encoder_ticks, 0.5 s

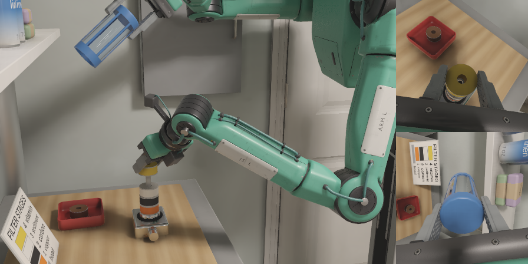R joints 90 -9 -74 80 -137 79 -31, 631 270 1350, 68 37 -64, 56 31 77, 56. L joints 10 13 1 110 43 -81 145, 600 217 1023, 52 -51 -68, -70 -72 0, 44. Torso joints 822. Camera 470 1197 1387, 1 -96 -28, -100 -1 -1
3068,1941,1204,2964,495,2944,1693,56,2159,2191,2063,3301,2537,1121,3698,44,822

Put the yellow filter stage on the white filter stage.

3068,1941,1204,2964,494,2944,1693,46,2139,2184,2063,3274,2537,1158,3668,40,822
